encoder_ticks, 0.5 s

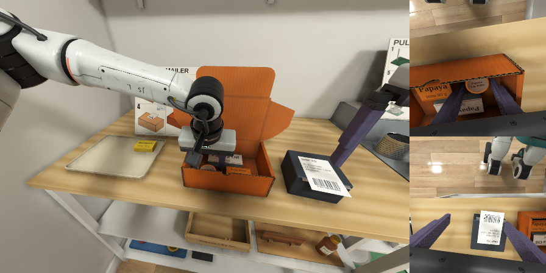R joints 132 46 -104 96 -59 104 -129, 422 -237 162, 0 0 -100, 0 100 0, 128. L joints 125 28 -114 113 -80 73 -91, 447 104 20, 27 5 -96, -15 99 0, 63. Torso joints 203. Base. Head 17 34. Camera 154 26 351, 79 24 -57, 29 -96 0
3552,2568,866,3140,1375,3227,576,128,3469,2364,756,3336,1142,2881,1008,63,203,0,0,2048,2243,2440

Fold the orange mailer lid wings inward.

3528,2481,827,3007,1422,3196,750,90,3555,2379,823,3253,1263,2992,918,63,204,0,0,2048,2243,2440
